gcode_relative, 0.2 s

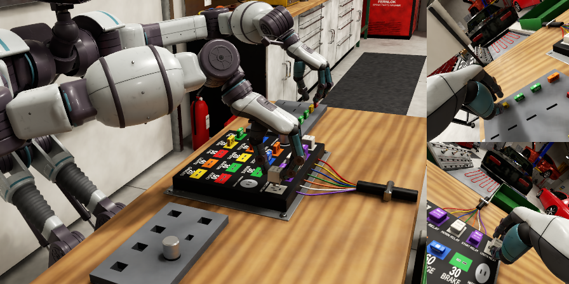R 907 -112 86, 3 0 -100, 99 11 3, 23, tips 22 36 153, 33 79 154, 9 79 154. L 772 420 74, 5 1 -100, -99 -10 -5, 15, tips 21 -40 153, 34 -75 154, 9 -76 155. Base. Camera 1289 -915 525, -51 76 -39, 84 54 -4

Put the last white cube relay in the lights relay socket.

T1 G91 G1 X-0.4 Y-0.1 Z-0.9 A0.0 B0.0 C0.0 S8.1
T2 G91 G1 X-0.1 Y0.1 Z-4.0 A-0.2 B0.0 C-0.1 S14.9
